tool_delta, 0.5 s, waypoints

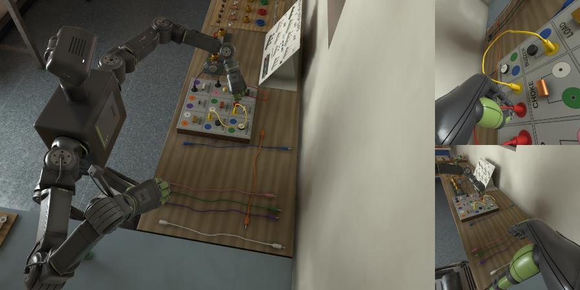R -189 869 464, -24 87 43, 87 -1 49, 96, tips 15 -12 123, 21 106 124, 4 106 125, -13 107 122, -28 104 102. L 117 1169 1108, 24 97 3, -17 1 98, 0, tips 14 -40 124, 16 -55 124, 6 -44 67, -9 -40 59, -21 -40 54. Base. Camera 1247, 2 81 59, 100 -2 0

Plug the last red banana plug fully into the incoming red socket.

R500501500t500500500i500500500 L504501507499501501500t502497498i501503498m500501499r499499500l500499501 B500500500
